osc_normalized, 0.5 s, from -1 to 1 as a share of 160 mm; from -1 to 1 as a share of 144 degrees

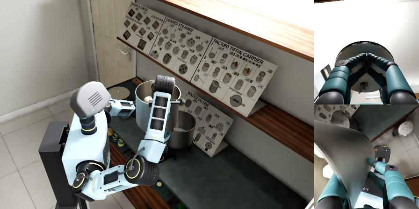R 365 -7 608, 0 30 -95, 1 -95 -30, 0, tips 18 -7 129, 19 7 131, -19 8 131, -19 -5 130. L 398 126 467, 0 1 100, -66 76 -1, 0, tips 19 7 130, 19 -7 131, -19 -7 130, -19 7 130. Base. Camera 260 -808 1317, 9 78 -62, 100 -7 5

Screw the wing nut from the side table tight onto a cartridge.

[0.000, 0.000, 0.000, 0.000, 0.000, 0.000, 1.00, -0.001, -0.006, 0.006, 0.000, 0.000, 0.000, 0.000, 0.001, 0.006, 0.000, 0.001, -0.006, 0.000, -0.001, 0.052, 0.000, 0.000, 0.146, 1.00, 0.000, 0.000, 0.000, 0.000, 0.000, 0.000, 0.000, 0.000, 0.000, 0.000, 0.000, 0.000, 0.000, 0.000, 0.000]
